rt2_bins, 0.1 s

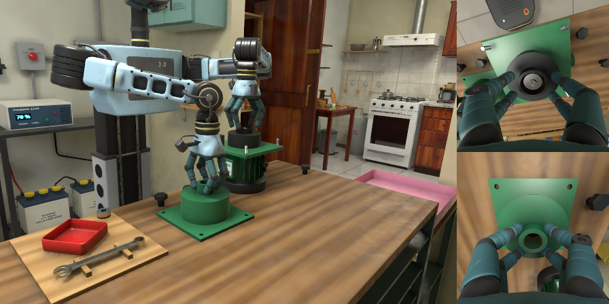R 540 -155 966, 0 0 -100, -100 7 0, 30, tips 20 -22 131, 19 24 131, -19 16 130, -19 -15 130. L 465 88 1086, 0 0 -100, 31 95 0, 54, tips 19 35 131, 19 -35 131, -19 -35 131, -19 35 131. Base. Camera 1072 -701 1253, -63 74 -25, 76 65 3

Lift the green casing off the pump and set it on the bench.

0 128 125 140 128 128 126 158 128 128 128 128 128 128 128 130 128 128 126 128 128 128 128 128 128 128 130 128 128 128 128 128 128 128 128 128 128 128 128 128 128 128
